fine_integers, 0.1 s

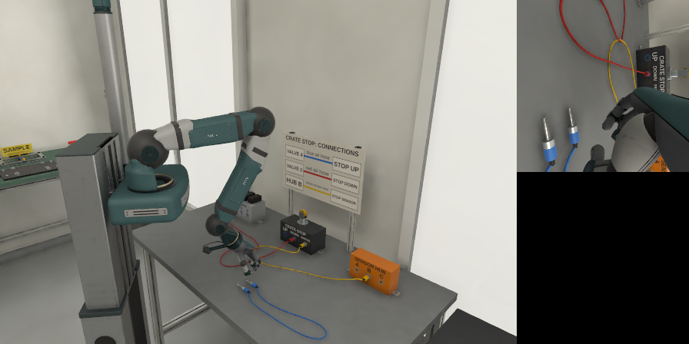R 359 60 873, 36 -43 -83, 50 84 -22, 14, tips 17 26 106, 18 67 108, 7 43 74. Base. Camera 276 -1020 1625, 9 94 -33, 100 -10 -1
35929,5997,87317,6153,25480,-4806,1421,1679,2610,10646,1763,6746,10780,666,4317,7358,0,0,0

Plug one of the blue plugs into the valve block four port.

36071,5677,86307,6199,25488,-4811,1457,1677,2614,10649,1765,6741,10785,667,4381,7301,2,0,-2
